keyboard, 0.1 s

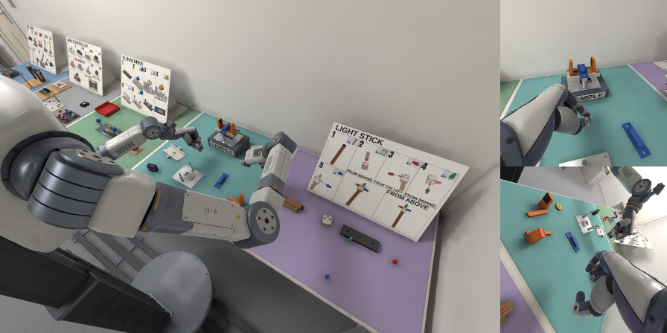R -8 718 610, 7 95 32, -98 0 19, 27, tips 16 18 106, 16 76 108, 6 43 74, -10 40 66, -22 39 60. L -256 700 722, 49 83 -24, -44 0 -90, 0, tips 15 -38 125, 18 -49 125, 6 -44 73, -9 -41 65, -21 -39 58. Base. Camera 810, -4 76 65, 100 5 0

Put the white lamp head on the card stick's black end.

B 0 -22 -0.5
